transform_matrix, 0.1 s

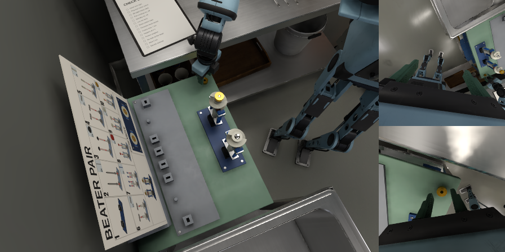R 142 -602 821, 0 0 -100, -95 33 0, 42. L 360 -61 1255, 0 0 -100, 0 -100 0, 110. Base. Camera 623 -480 1629, -31 -13 -94, -34 94 -1
right matrix: -0.325 -0.946 0.003 0.142 -0.946 0.325 -0.003 -0.602 0.002 -0.003 -1.000 0.821; gripper: 0.042
left matrix: 1.000 -0.001 -0.001 0.360 -0.001 -1.000 0.004 -0.061 -0.001 -0.004 -1.000 1.255; gripper: 0.110
base: 0.000 0.000 0.000

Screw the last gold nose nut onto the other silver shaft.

right matrix: -0.326 -0.945 0.002 0.142 -0.945 0.326 -0.003 -0.602 0.002 -0.003 -1.000 0.813
